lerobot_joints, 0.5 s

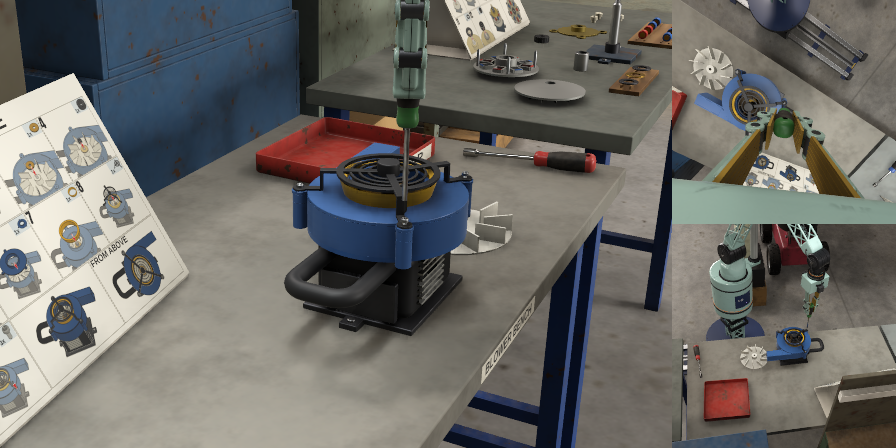R joints -5 22 106 0 52 -169, 710 66 325, 0 0 -100, 10 99 0, 30. Torso joints 104. Base. Camera 817 1106 603, -3 -92 -40, -100 3 0
{"j1.pos": -5.5, "j2.pos": 21.9, "j3.pos": 106.1, "j4.pos": 0.1, "j5.pos": 51.8, "j6.pos": -168.9, "grip.pos": 17, "t1.pos": 103.7, "forward.pos": 0.0, "left.pos": 0.0, "turn_left.pos": 0.0}

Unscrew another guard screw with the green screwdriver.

{"j1.pos": -5.6, "j2.pos": 21.7, "j3.pos": 106.2, "j4.pos": 0.0, "j5.pos": 51.9, "j6.pos": -138.0, "grip.pos": 0, "t1.pos": 103.7, "forward.pos": -0.1, "left.pos": 0.1, "turn_left.pos": 0.0}
